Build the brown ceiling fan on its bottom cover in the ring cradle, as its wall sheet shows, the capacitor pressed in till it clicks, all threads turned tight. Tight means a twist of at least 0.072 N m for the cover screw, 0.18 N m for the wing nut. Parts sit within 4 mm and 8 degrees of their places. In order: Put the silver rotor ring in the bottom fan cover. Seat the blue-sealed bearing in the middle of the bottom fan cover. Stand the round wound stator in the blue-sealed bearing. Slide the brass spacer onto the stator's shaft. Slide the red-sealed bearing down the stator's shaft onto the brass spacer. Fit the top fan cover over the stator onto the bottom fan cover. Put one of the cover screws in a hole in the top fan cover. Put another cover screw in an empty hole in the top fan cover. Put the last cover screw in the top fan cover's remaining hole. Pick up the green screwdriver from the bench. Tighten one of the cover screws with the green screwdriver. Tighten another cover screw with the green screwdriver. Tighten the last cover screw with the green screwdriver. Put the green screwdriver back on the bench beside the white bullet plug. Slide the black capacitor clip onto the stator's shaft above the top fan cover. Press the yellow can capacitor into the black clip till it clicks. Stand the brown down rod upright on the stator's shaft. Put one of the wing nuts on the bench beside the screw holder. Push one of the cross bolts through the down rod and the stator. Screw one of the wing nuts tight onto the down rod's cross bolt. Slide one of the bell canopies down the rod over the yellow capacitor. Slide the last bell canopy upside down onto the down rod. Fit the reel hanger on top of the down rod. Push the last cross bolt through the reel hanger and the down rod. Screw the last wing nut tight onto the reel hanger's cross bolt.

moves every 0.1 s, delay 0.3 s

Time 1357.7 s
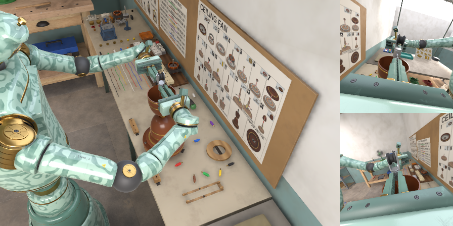C544 R493680475459498591591500541010e466678371 L485683493537500407407500463002e394696534

hold
hold
hold
R499501501
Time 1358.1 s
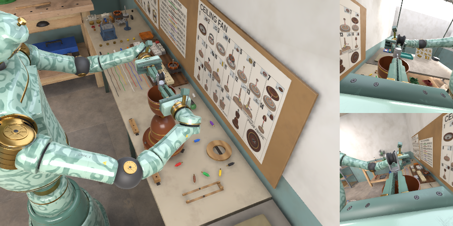C544 R493680475457498590590500543010e467678373 L485683493537500407407500463002e394696534

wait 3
L501499493
L502499486
L503499485
L503499488
hold
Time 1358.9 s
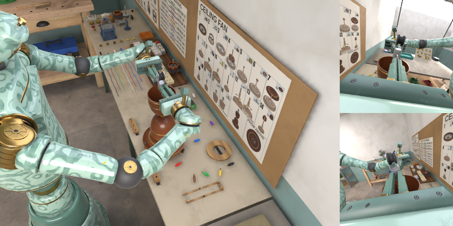C544 R493680475457498590590500543010e467677373 L485683491537500407407500463002e394696533

L501500498
hold
hold
hold
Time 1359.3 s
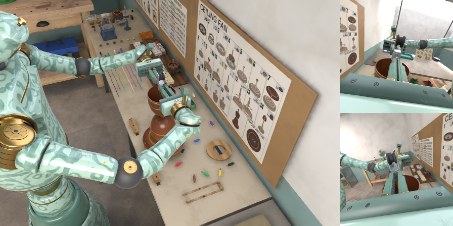C544 R493680475457498590590500543010e467677373 L486683488537500407407500463002e395697531

L500500498
L501500497
L501500496
L501500495
L501500494
R500500500500500500500 L500500500
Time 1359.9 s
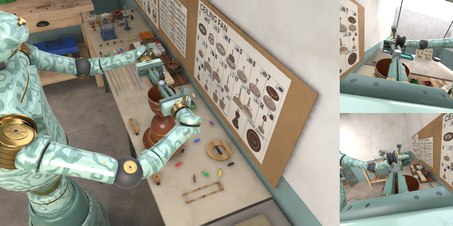C544 R493680475457498590590500543010e467677373 L487683487537500407407500463002e395697531

L499500503
hold
R500500499
hold
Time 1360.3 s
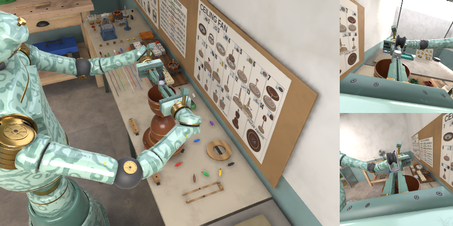C544 R493680475457498590590500543010e467677373 L487683486538500407407500462002e395697531

hold
hold
L499499499
L499498498
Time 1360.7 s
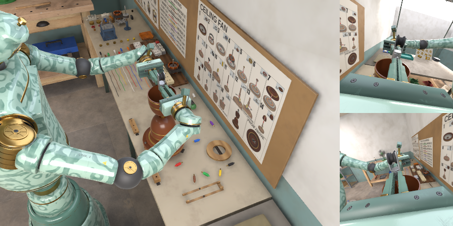C544 R493680475457498590590500543010e467677373 L487683487537500407407500463002e395697531

L499499498
hold
L499501499
L499501498
L500501498
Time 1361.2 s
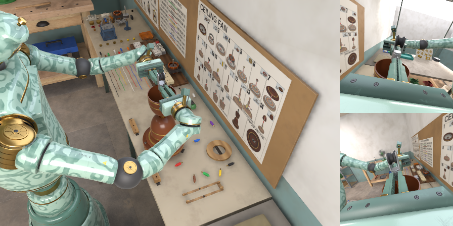C544 R493680475457498590590500543010e467677373 L487683487538500407407500462002e395697531

L501502499
L501501500
L501501500
L501500499
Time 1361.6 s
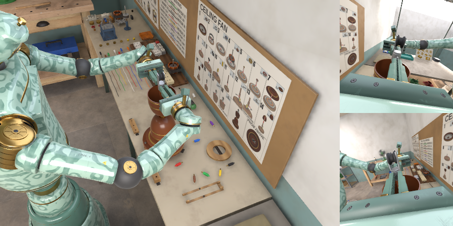C544 R493680475457498590590500543010e467677373 L487683486538500407407500462002e395697531

hold
L500499498
hold
hold
